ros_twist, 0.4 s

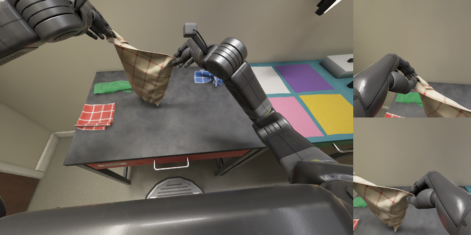R 509 -41 1116, 33 62 -71, 94 -26 21, 0, tips 15 40 125, 22 52 126, 4 47 126, -12 47 122, -28 49 109. L 541 168 1207, 52 -25 -82, -81 -46 -37, 0, tips 14 -42 123, 21 -57 125, 4 -56 125, -13 -52 122, -28 -53 110. Base. Head -5 56. Camera 71 -5 1410, 54 -5 -84, -9 -100 0

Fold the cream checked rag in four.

right_twist: {linear: {x: 0.021, y: -0.002, z: 0.108}, angular: {x: -0.32, y: -0.14, z: 0.10}}
right_gripper: {position: 0.000}
right_thumb: {thumb_x: 0.000, thumb_y: 0.000, thumb_z: 0.000}
right_index: {index_x: 0.000, index_y: 0.000, index_z: 0.000}
right_middle: {middle_x: 0.000, middle_y: 0.000, middle_z: 0.000}
right_ring: {ring_x: 0.000, ring_y: 0.000, ring_z: 0.000}
right_little: {little_x: 0.000, little_y: 0.000, little_z: 0.000}
left_twist: {linear: {x: -0.015, y: 0.014, z: -0.081}, angular: {x: -0.27, y: 0.05, z: -0.35}}
left_gripper: {position: 0.000}
left_thumb: {thumb_x: 0.000, thumb_y: 0.000, thumb_z: 0.000}
left_index: {index_x: 0.000, index_y: 0.000, index_z: 0.000}
left_middle: {middle_x: 0.000, middle_y: 0.000, middle_z: 0.000}
left_ring: {ring_x: 0.000, ring_y: 0.000, ring_z: 0.000}
left_little: {little_x: 0.000, little_y: 0.000, little_z: 0.000}
cmd_vel: {linear: {x: 0.000, y: 0.000}, angular: {z: 0.000}}
head: {pan: 0.00, tilt: 0.00}
